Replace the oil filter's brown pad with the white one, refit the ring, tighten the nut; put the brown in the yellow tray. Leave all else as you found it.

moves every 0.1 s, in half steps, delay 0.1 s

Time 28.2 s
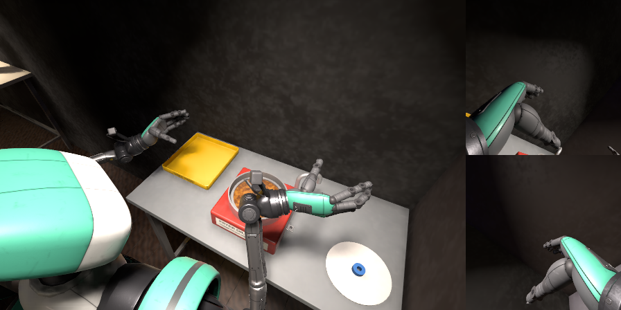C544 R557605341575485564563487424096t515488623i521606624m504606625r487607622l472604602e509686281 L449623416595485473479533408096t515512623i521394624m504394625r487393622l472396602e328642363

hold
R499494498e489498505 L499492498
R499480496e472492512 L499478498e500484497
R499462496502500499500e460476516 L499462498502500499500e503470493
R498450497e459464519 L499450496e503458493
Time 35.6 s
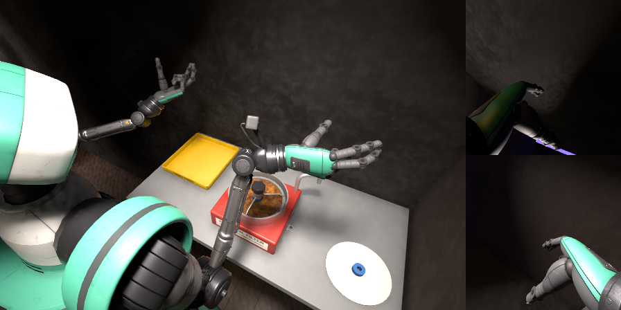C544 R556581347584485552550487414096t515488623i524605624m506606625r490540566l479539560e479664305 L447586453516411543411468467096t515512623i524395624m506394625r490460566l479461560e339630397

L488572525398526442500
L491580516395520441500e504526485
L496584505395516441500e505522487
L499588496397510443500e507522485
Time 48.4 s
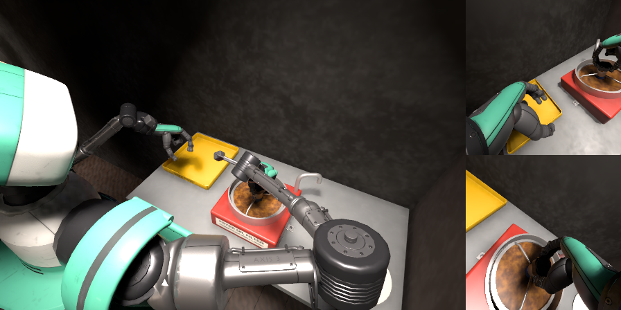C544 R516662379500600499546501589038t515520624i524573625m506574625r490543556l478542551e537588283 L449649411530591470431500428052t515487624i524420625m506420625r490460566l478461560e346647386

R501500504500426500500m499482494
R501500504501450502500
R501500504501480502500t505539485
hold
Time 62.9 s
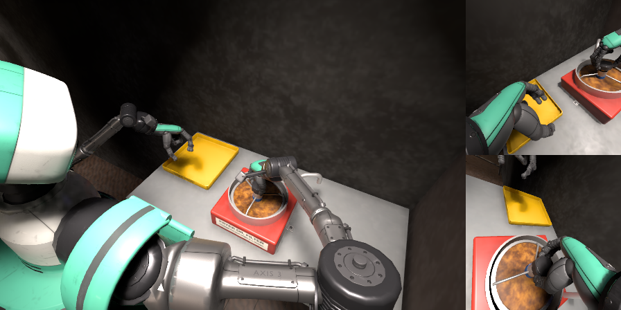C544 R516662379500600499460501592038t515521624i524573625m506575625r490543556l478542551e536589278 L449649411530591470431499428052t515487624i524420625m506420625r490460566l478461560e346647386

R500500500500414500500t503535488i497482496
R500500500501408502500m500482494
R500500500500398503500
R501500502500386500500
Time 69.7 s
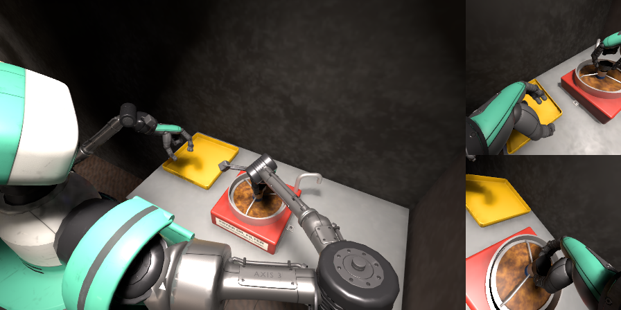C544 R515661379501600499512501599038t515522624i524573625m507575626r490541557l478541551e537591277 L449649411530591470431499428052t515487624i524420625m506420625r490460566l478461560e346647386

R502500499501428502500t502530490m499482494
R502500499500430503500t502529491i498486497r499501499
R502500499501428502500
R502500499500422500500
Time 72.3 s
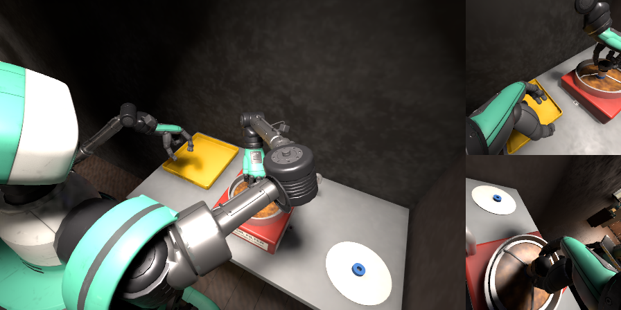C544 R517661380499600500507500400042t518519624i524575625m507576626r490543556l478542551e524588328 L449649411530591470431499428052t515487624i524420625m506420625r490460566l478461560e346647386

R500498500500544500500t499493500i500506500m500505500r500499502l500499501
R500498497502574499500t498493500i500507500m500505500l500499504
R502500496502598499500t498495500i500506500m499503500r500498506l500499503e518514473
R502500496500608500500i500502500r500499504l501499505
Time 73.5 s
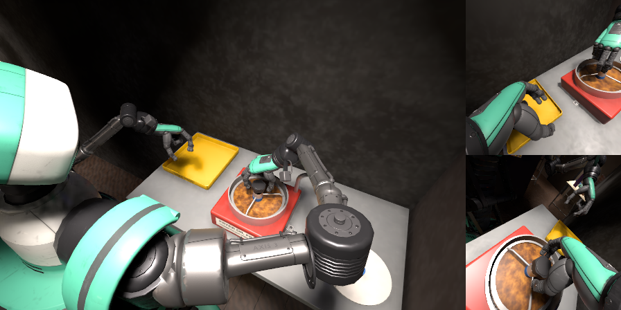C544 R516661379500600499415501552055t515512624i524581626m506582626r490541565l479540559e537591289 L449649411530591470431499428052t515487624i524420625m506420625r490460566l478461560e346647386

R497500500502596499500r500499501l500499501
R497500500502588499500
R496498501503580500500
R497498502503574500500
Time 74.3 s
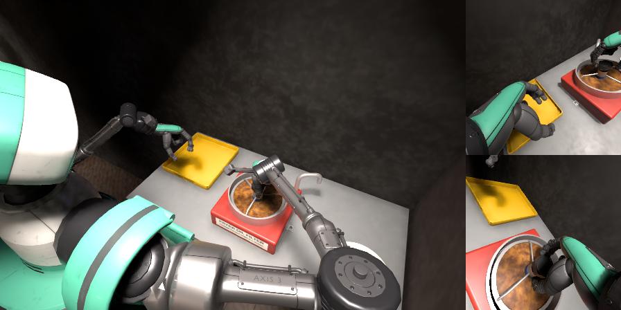C544 R516661379499600500512501599055t515512624i524581626m506582626r490540566l478539560e536591275 L449649411530591470431499428052t515487624i524420625m506420625r490460566l478461560e346647386

R500498503500594497500
R501498504499602498500
R501500504500606500500
R500500503499610498500e491490616
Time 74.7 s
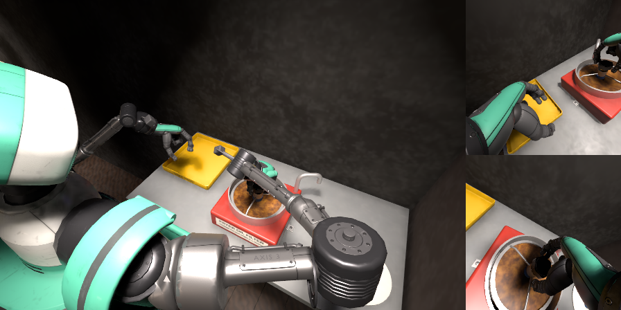C544 R516661380499600501580501559055t515512624i524581626m506582626r490540566l478539560e537590292 L449649411530591470431499428052t515487624i524420625m506420625r490460566l478461560e346647386

R500500503497610500500
R501498502497610500500e477506604
R500500500497610500500
R499498498497590500500t500506500i500494500m500494500e477512568
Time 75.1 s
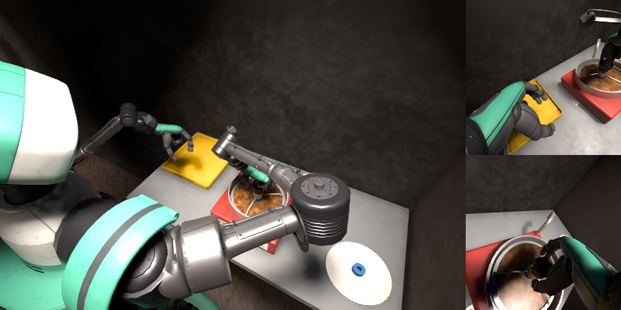C544 R516661380499600501600501491055t515512624i524581626m506582626r490540566l478539560e534589309 L449649411530591470431499428052t515487624i524420625m506420625r490460566l478461560e346647386

R499500498497554500500t500511500i500489500m500488500
R499498498497524500500t500512500i500488500m500488500
Rt500503500i500499500m500498499
R497500500498498501500t501515496i499495498m500493496r500501498l500501498
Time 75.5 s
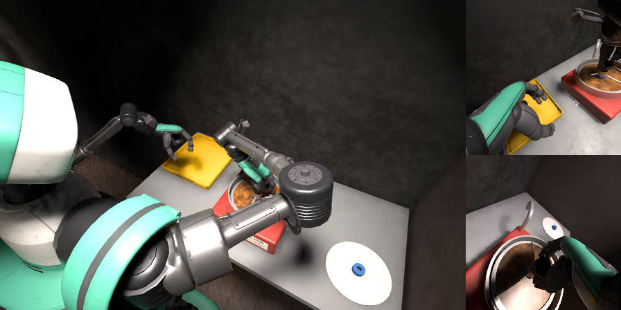C544 R517661380500600500590500456041t515518625i524573626m506575627r490540566l478539560e530591318 L449649411530591470431499428052t515487624i524420625m506420625r490460566l478461560e346647386

R497500500500490500500t503532490i498487496m500485493r500500497l501500497
R497500500500464500500t504541484i498480494m499479492l501501497
R499498498500426500500t503539485r500500497l501501497
R499498498500400500500i498478494m499477492r500500497e523482428
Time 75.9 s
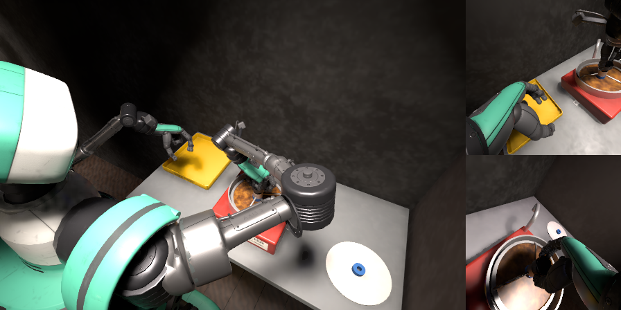C544 R516661380500600500599500484037t516522624i524573625m505575625r490540563l479540557e532591313 L449649411530591470431499428052t515487624i524420625m506420625r490460566l478461560e346647386

R498498497500392500500t502531490i498482496m500481494l500500498
R498498497500390500500t502535487i497481495m501479493r500500497l500500498
R499500496500390500500t502537486i497481495l500500498e514502388
R499500496500390500500r500501497l500501498
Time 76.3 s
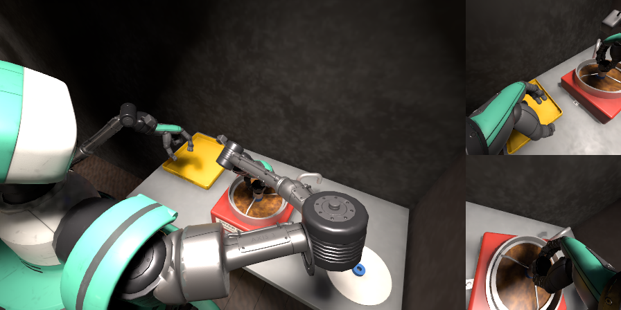C544 R516661380499600499585501553037t517521624i525572625m506574625r490540560l479540554e536589298 L449649411530591470431499428052t515487624i524420625m506420625r490460566l478461560e346647386

R499500496500392500500t501535488i497483496m500480494l500501498
R501500494500400500500t501532489i497484496m500481494r500501498l500501498
R502500496501412502500t501531490i497485496r500501498e494502450
R502502496501420502500t500529490m500482494l500501499
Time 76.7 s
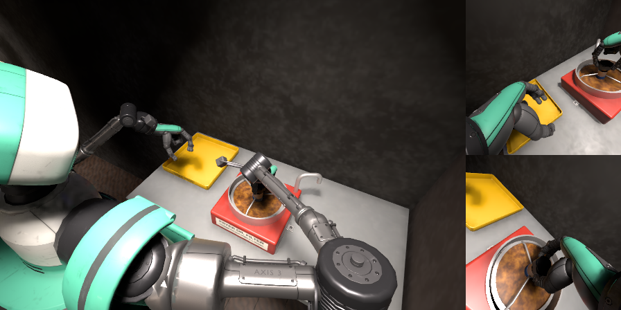C544 R515661379500600499516501599037t516521624i525572625m506575625r490541557l478541552e536591277 L449649411530591470431499428052t515487624i524420625m506420625r490460566l478461560e346647386

R502502496501424502500t500529491i497485496r500501499
R503502498498426501500t500528492i497486497m500483495r499502499
R503500498498428501500
R503502498500422503500t501529491
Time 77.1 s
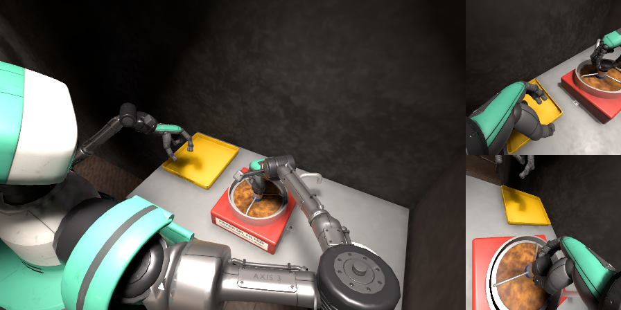C544 R516661379501600499468501595038t515521624i525572625m506575625r490543556l478542551e536591276 L449649411530591470431500428052t515487624i524420625m506420625r490460566l478461560e346647386

R504502499500414503500
R504500499500408503500
R503500500500400500500
R503500500500392500500t502530490i497485496m500482494e498504594
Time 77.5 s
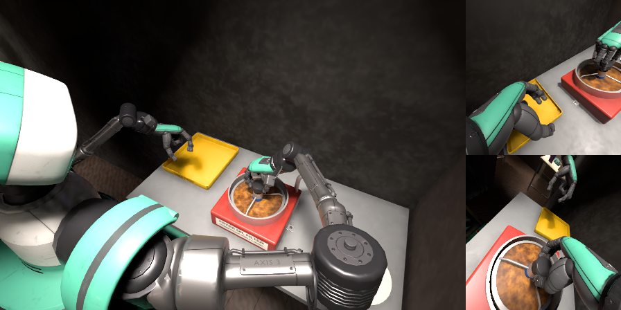C544 R516661378500600500417500556038t515521624i525572625m506575626r490543556l478542551e537592285 L449649411530591470431500428052t515487624i524420625m506420625r490460566l478461560e346647386

R502500503498390501500
R502500503498390501500e482502607
R502496503498390501500
R501494504497388500500e468494598
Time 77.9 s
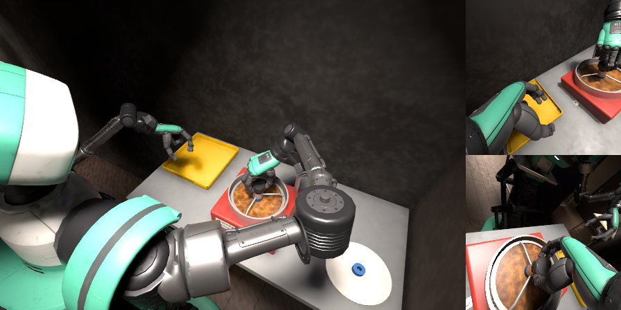C544 R517661378500600501403500477037t516521624i525572625m506575625r490543556l478542551e535593305 L449649411530591470431499428052t515487624i524420625m506420625r490460566l478461560e346647386

R499492506499388498500t501532490i497484496
R498490504499400498500
R497492502497440500500
hold
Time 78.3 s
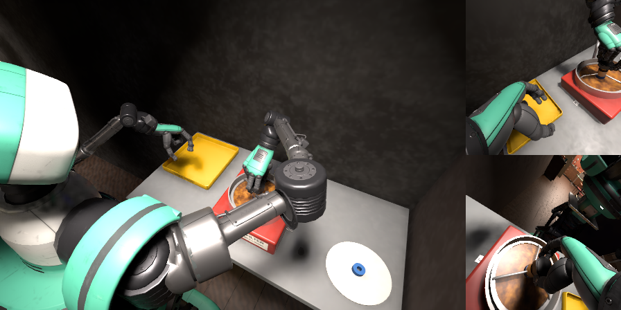C544 R517660379500600501444500417037t516521624i525572625m506574625r490543556l478542551e528592321 L449649411530591470431499428052t515487624i524420625m506420625r490460566l478461560e346647386

R498498501
hold
R500494500t500526492i497487497m500485495l500500499
R503476493500506500500t500521495i498490498m500487497e505484489
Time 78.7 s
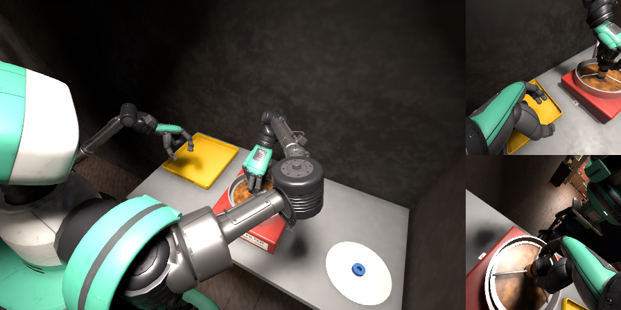C544 R517659379500600500447500415037t516521624i525572625m506575625r490543556l478542551e527592323 L449649411530591470431499428052t515487624i524420625m506420625r490460566l478461560e346647386

R511464480500518500500e514480471
R529474451500542500500t501522495l501500500e529488431
R547492421500564500500t502524494i498489498m501486496e539498392
R557498404500576500500t503528492i497487497m500485495e535504365
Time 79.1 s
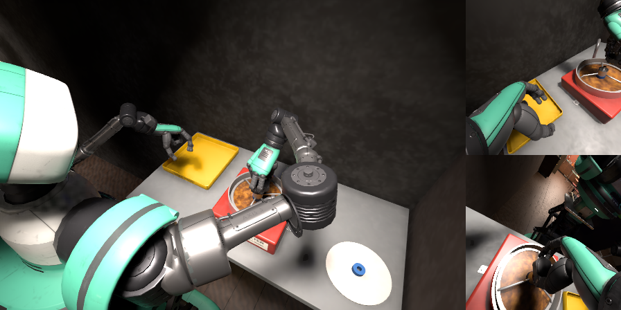C544 R523654370500600500425500434038t514520624i524572625m506574626r489543556l478542550e533590309 L449649411530591470431499428052t515487624i524420625m506420625r490460566l478461560e346647386

R559498400501582502500t503533489i497485496m500482494e523506359
R559500400501584502500t504535488i497484495m500481493
R557504404500584500500t504536487i498483495
R553522409498588501500
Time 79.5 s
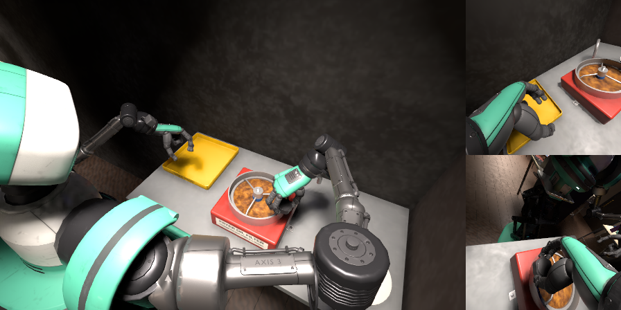C544 R537655348500600500400501491037t514521624i524572625m506574626r489543556l478542550e537592277 L449649411530591470431499428052t515487624i524420625m506420625r490460566l478461560e346647386

R549546420498592501500
R538576439500588500500t504534489i497484496
R526596460500582500500t504532489i497485496m499482494
R518604473500576500500t504531490i497486496m499483494
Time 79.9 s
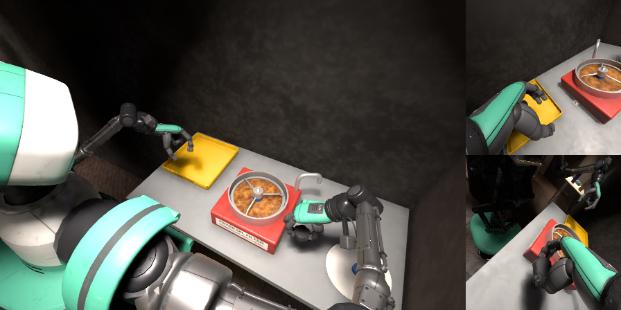C544 R545667336500600499412500548037t514521624i525571625m507574626r489543556l478542550e532596259 L449649411530591470431499428052t515487624i524420625m506420625r490460566l478461560e346647386

R514600478502568499500t504529491i497486497m500484495 L504500499
R509582484502554499500t503528492i497487497 L525500487500498500500
R508562490502538499500 L550500474503498500500
R504546495502520499500t502527492m500485495 L575502464504496502500
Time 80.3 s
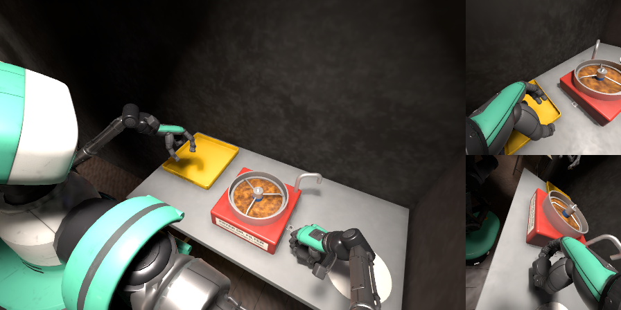C544 R548688331499600499446500584038t515520624i524572625m506574626r489543556l478542550e528598251 L455649408530591471431500427052t515487624i524420625m506420625r490460566l478461560e351648387

R502538499 L593504455502496503500
R500534500 L602502451504496502500
R500530500t502529492m500484495 L604502449504496502500
R500516500 L603502448504496502500
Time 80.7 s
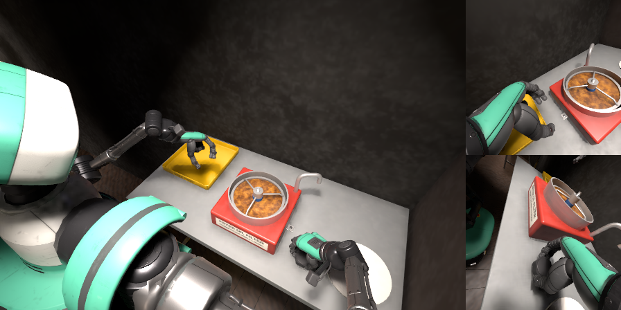C544 R549696331500600500448500586038t515521624i524572625m506574626r489543556l478542550e530599254 L477650399528592474433499426052t515487624i524420625m506420625r490460566l478461560e373649388

Rt502530491i498486497 L603502448504496502500e593474503
L604504449506494501500e589464506
L603508452506494501500e590470489
L598514451e585478472
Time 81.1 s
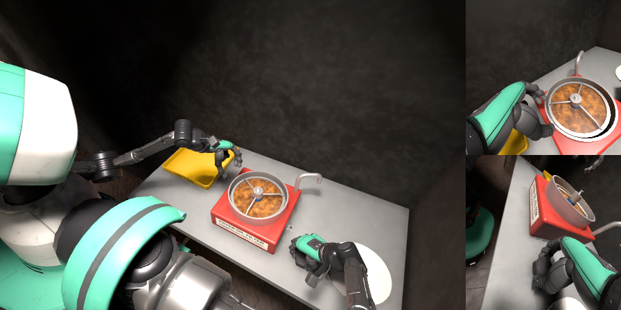C544 R549696331500600500448500586038t515520624i524572625m506574626r489543556l478542550e530599255 L497651390527594477435500424052t515487624i524420625m506420625r490460566l478461560e388645389

L587520454e570474478
L564522465500500500500e549470493
L541516479e528472502
L522510490e513480508
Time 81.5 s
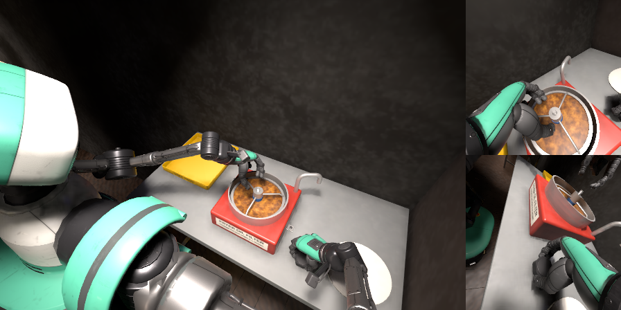C544 R549696331500600500448500586038t515520624i524572625m506574626r489543556l478542550e530599255 L514655381526594478436500423052t515487624i524420625m506420625r490460566l478461560e404639386

L509504496e504488509
Le499496506
hold
hold
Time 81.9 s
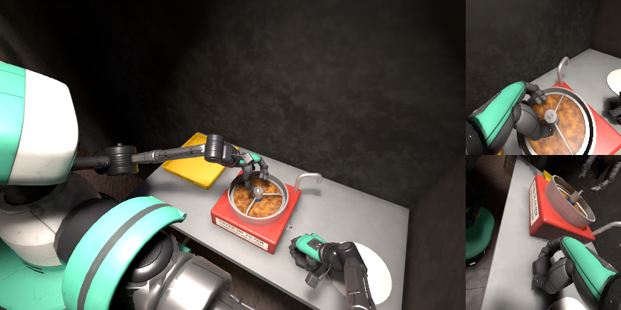C544 R549696331500600500448500586038t515520624i524572625m506574626r489543556l478542550e530599254 L516655380526594478436500423052t515487624i524420625m506420625r490460566l478461560e406636387

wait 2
Rt501522495i499490498m500488497 L502518499e497496507
Rt500507499i500497499m500496499 L502536496501498502500e495490511
Rt500499500i500501500m500501500 L503540498e495488513
Rt500499500i499502500 L502536499t500497500i500503500m500503500e495488513
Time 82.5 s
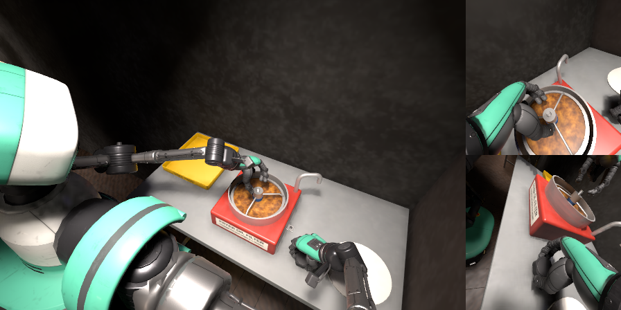C544 R549696331500600500448500586039t515520624i524572625m506574626r489543556l478542550e530599255 L516659380526594478436500423052t515487624i524420625m506420625r490460566l478461560e405635388

Rt500499500i499502500m500502500 L500534500t500495500i500502500m500502500e493498507
Rt500498500i500502500m500502500 L500528500t501482497i499509499m500508498r500500498l501499498e496504501
R500498500t500494500i500506500m500506500r500499502l500499501 L500518500t500497500i500503500m500503500r500499500l501500500
Rt500489500i500510500m500510500r500498504l500499503 Lt501489498i500507499m500507498r500500499l500500499
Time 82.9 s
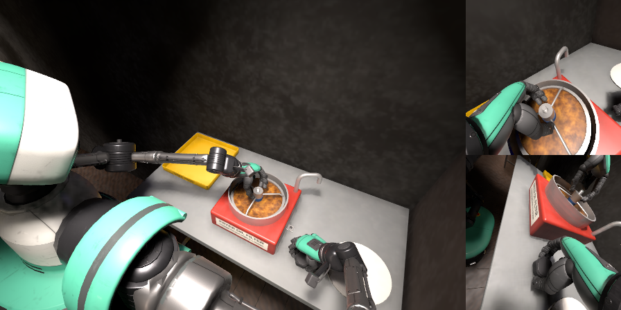C544 R549696331500600500448500585044t515517624i524575625m506577626r489543556l478542550e530599255 L516667379526594479437500423037t516477623i523425625m506425624r490460565l479461559e404634390

Rt500492500m501507500r501496505l501498506 Lt499507501i501498500m500499501r500500501l500500501
Rt500496500m501503500r500498506l501499504 Lt499502501i500501501m500501501
Rr500500504l501498504 Lt499505501i500505501m500505501
R498498501t500501500r500501503l501498503 Lt500501501i500505501m500505501
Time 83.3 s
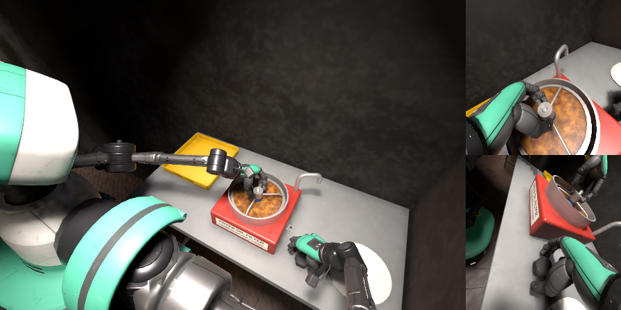C544 R549696331500600500448500585061t515508624i524584625m506585626r490540561l479540555e530599255 L516668380526594479437500423037t515478624i524426625m506426625r490460566l479461559e404634390

Rr500500502 Lt501488498i500505499m500505499r500500499l500500499
Rr500500502l500500502 Lt502471492i499511497m500511496r500500497l500500497
Rr500500502 Lt505458483i498519494m500518492
Lt505461482i497520493m500518492r500500497
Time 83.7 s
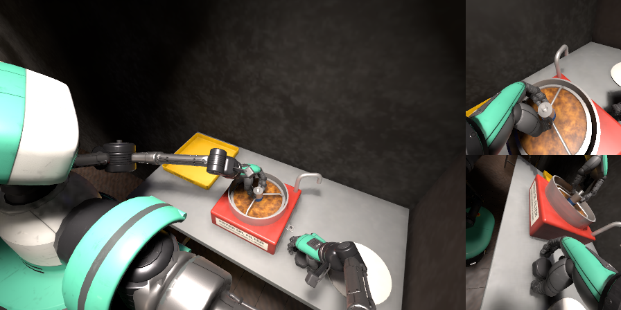C544 R549696331500600500448500585060t515509624i524584625m507585626r490540564l479538558e530599255 L516668380526594478437500423026t515473624i524432625m506432625r490460565l479461558e404634390

Lt504466486i497518494m499518493r500500497l501499498
Lt503472489i498515495m499515494l501499498
Lt503473490r500500497l501499498
Lt503475491i498514496m500513495r500500497l500500498
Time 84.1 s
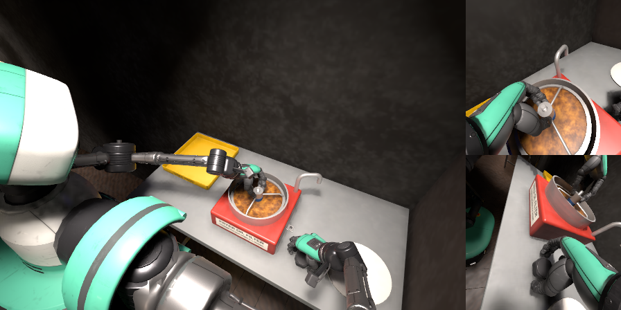C544 R549696331500600500448500585060t515509624i524584625m507585626r490540566l479539559e530599255 L516668379526594479437500423024t515471624i524432625m505433625r490460561l479460555e404634389

L500494500t503477493i498512497m500512496l500500498
L500472500t503478493m500511496r500499497l500500498
L500448500t503477492l500499498
L500430500t503475491i498514496m501512495
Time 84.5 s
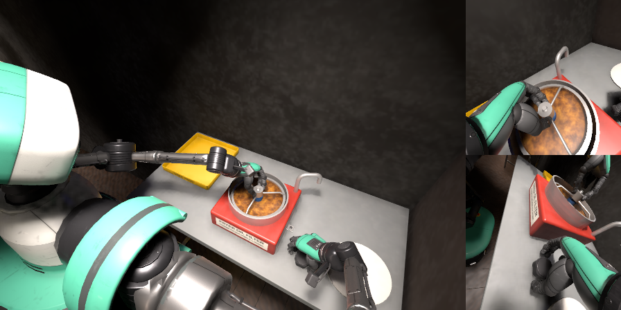C544 R549696331500600500448500585060t515509624i524584625m507585626r490540566l479539559e530599255 L516663380526594479437500423024t515472624i524432625m505433625r490459557l479459552e405633390

L497424500t504473490i498515495m501513494r499499499l500499499e509460520
L483432504t504472489l500499499e496456532
R500494500 L462448512r499498499e475472534
R499472498 L428472519e442500539
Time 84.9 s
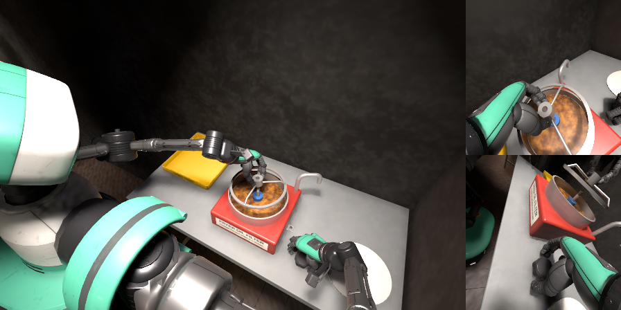C544 R549696331500600500448500585060t515509624i524584625m507585626r490540566l479539559e530599255 L514650380526594479436500423024t515471624i524432625m506433625r490458556l478458551e405626394

R497446500t500503500i500497500m500497499 L400490524m499514494e414514541
R496430505500504500500t500505500i500495500m500495499e479500466 L385500527e395518539
R496422512500512500500t500501500i500499500m500499500 L381500529e389514534
R496424529500538507500t500510499i500495500m500495499r500500499l500500499 L383502528e384508525
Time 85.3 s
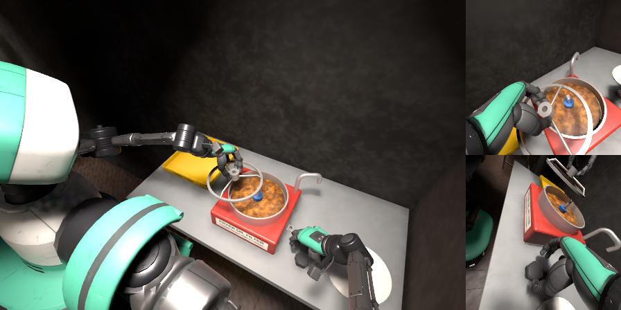C544 R548684332500600500450500587054t515512624i524581625m507581625r490540566l479539559e527598249 L493648385527594479437501423024t515471624i524432625m505433625r490457556l478458551e388628402

R497430544499566513500t500501500i500498500m500498500r500500501l500500501 L386502529e381502518
R496434554500576514500t500507500i500495500m500496500r500500499l501500500 L394502526e385496510
R493440553500576514500t500497500i500501500m500500501r500500501 L400504524e391492501
R493442553502574513500t500498500i500501500 L407506524e393484494
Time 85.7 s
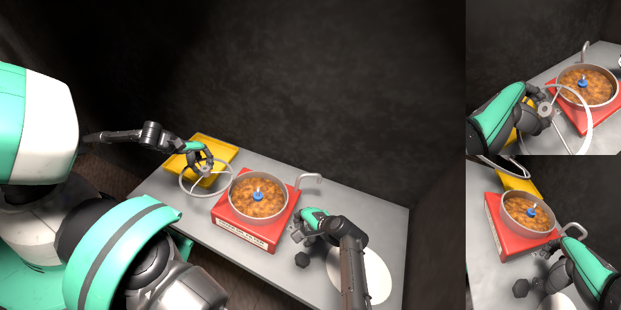C544 R547669342492600502495498600046t515517624i524578625m507578625r490540566l479539559e523598244 L469649390527594479437501423024t515471624i524432625m505433625r490457556l478458551e363629405

R490448551502572513500m500501500 L411512523498502501500e390478486
R485452552502570513500 L412516525e390470479
R469460561502566510500 L407522528498502501500e382458468
R453470569504562509500 L400530531498504501500e377442457
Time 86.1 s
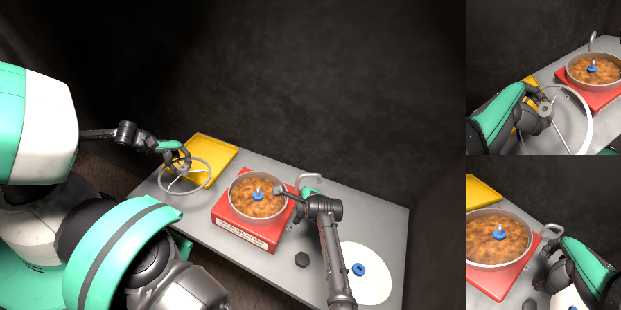C544 R542657355484598510551500586050t515514624i524579625m507579625r490540566l479539559e525596246 L446653396526594479436501423024t515471624i524431625m505433625r490457556l478458551e333622399

R437484574507554507500 L395536532e382426446
R425498574508546504500 L395540532498504501500e394414440
R422504569505542504500 L396542533
R425506564505538504500 L396544533500504500500
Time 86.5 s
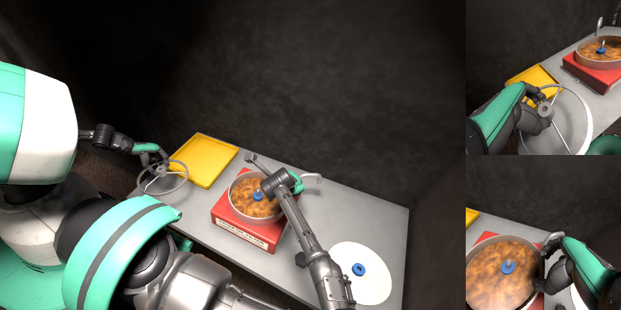C544 R528656369485597518575499566050t515514624i524579625m507579625r490540566l479539559e531596258 L426661401526594478434500425024t515471624i524431625m505433625r490457556l478458551e314609389

R441504551505530504500 L401540533500504500500
R456504535504522502500 L407538531
R475502520501512502500 L424528524500502500500
R489502508501506502500 L445520516
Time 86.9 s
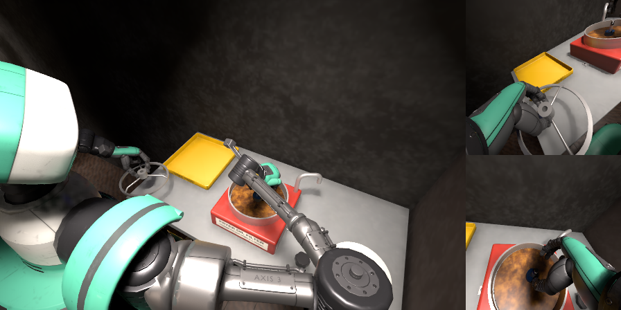C544 R516657379487596524587500549050t515514624i524579625m507579625r490540566l479539559e537596279 L403671408525594477432501427024t515471624i524431625m505433625r490457556l478458551e303588375

R498500501 L470510509
hold
hold
hold
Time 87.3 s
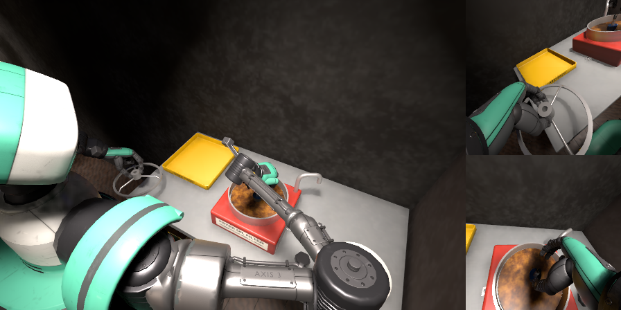C544 R516657380487596524588500548050t515514624i524579625m507579625r490540566l479539559e537596280 L399673409525594477432500427024t515471624i524431625m505433625r490457556l478458551e303585374

hold
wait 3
L500496497
hold
hold
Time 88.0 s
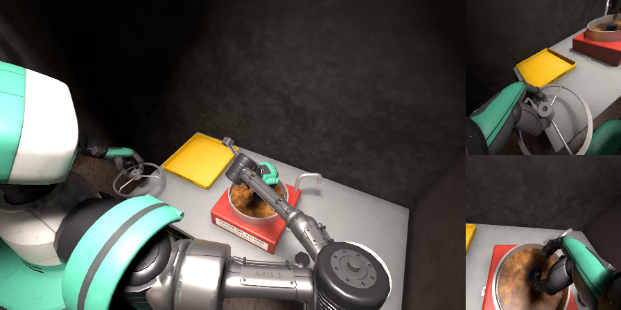C544 R516657380487596524588500548050t515514624i524579625m507579625r490540566l479539559e537596280 L399673409525594477432500427024t515471624i524431625m505433625r490457556l478458551e303585374

R500522497
R502546496500498500500
R503556498
R502554499
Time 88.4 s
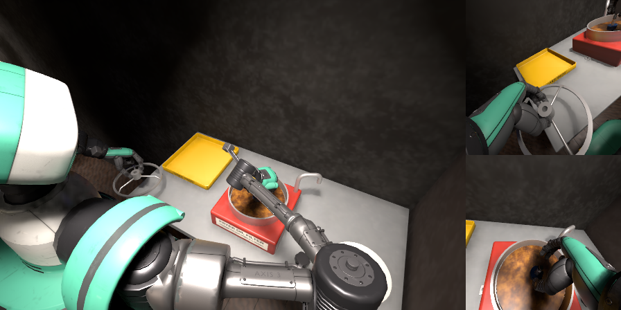C544 R516663379487596524587500548050t515514624i524579625m507579625r490540566l479539559e537598280 L399673409525594477432500427024t515471624i524431625m505433625r490457556l478458551e303585374

R500546497
R499534498
R500526500 Lt502473490i498517495m501513495
R500520500
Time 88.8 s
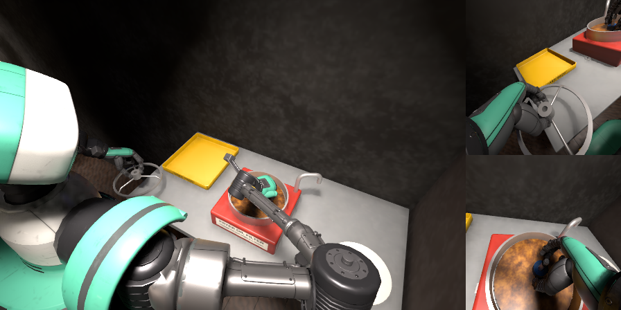C544 R516673379487596524587500548050t515514624i524579625m507579625r490540566l479539559e537602282 L399673409525594477432500427024t515471624i524432625m505433625r490457556l478458551e303585374

R500512500
R500508497
Lt504474490i497515495
hold
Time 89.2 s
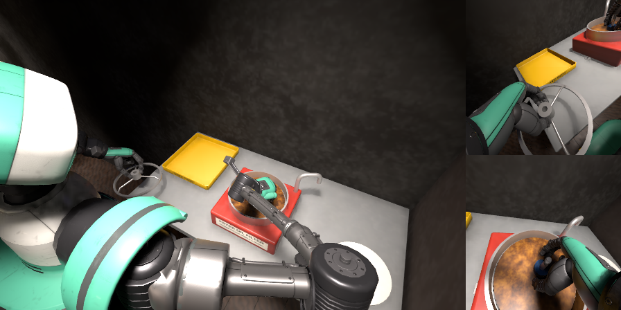C544 R516674379488596525587499549050t515514624i524579625m507578624r490540566l479539559e537602282 L399673409525594477432500427024t514471624i524432625m506433625r490457556l478458551e303585374

Rm499501501 Lt504475491m500512495
Rm499502501
Rm499502502
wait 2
R500504497t500505500i500495500m500496501
Ri500498500m500498500r500500499
